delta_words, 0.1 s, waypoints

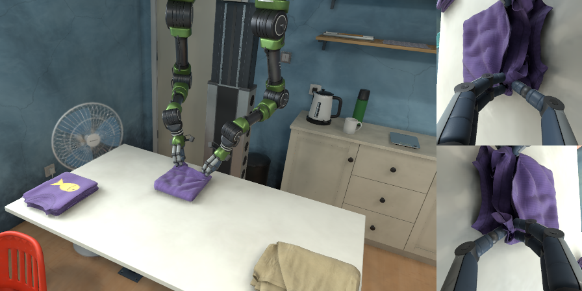R -132 747 1354, 14 77 -62, -31 -56 -77, 8, tips 0 -12 142, 12 14 144, -12 13 145. L 2 747 1286, -56 77 -30, 38 56 73, 9, tips 0 13 142, 12 -14 144, -12 -13 145. Base. Camera 798, 3 42 91, 100 -7 0

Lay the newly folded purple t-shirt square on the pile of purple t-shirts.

R right 1 away 6 tipaway 4 cw 1 tipright 2 open 2t500498501i500500501m500501501 L right 3 away 6 tipaway 4 ccw 2 tipright 2 open 2t500502502i500500500m500499500 B501500500
